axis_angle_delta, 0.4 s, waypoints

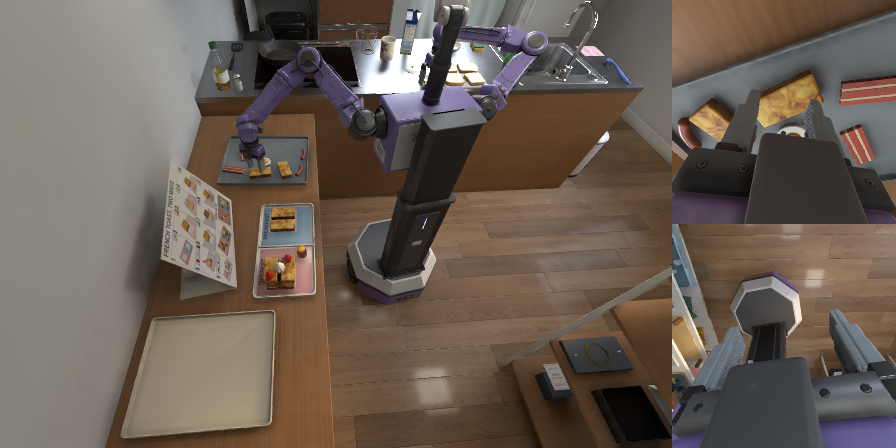R 379 -191 278, 0 0 -100, 0 -100 0, 94. L 216 663 74, -1 0 -100, 67 75 0, 51. Base. Camera -865 604 1044, 57 -17 -80, -25 -97 2

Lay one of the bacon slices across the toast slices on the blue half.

right position: 0.0 0.0 0.0
left position: 12.7 3.9 -0.3; rotation: 0.01 -0.01 1.00 31.5
base: 0.0 0.0 0.0
